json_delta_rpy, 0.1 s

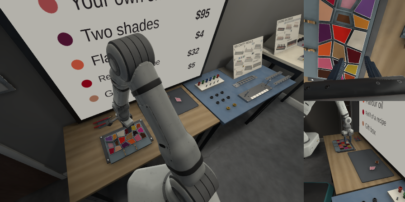R 444 220 48, 0 0 -100, 82 57 0, 49. Base. Camera 1 137 774, 66 -11 -74, -17 -99 0

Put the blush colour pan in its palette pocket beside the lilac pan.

{"arm": {"position": {"x": 10.7, "y": -20.8, "z": 3.6}, "rotation": {"roll": 0.0, "pitch": 0.0, "yaw": 2.9}}}
